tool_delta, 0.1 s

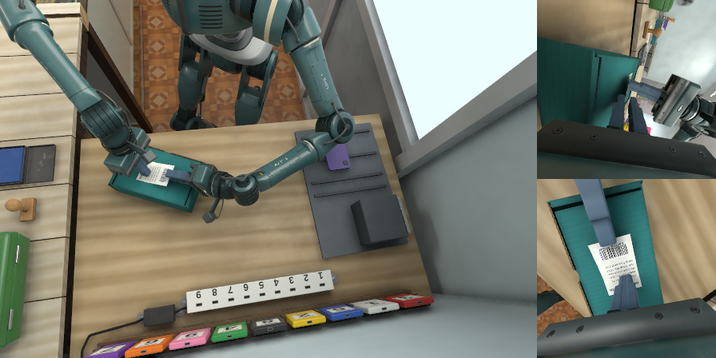R -262 756 262, 12 98 -17, -29 -13 -95, 0. L -187 747 250, -92 30 25, -29 -95 9, 9. Base. Camera 836, 8 95 31, 100 -9 0

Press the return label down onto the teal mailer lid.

R500500501500500500501 L500498485500500500501 B500500500
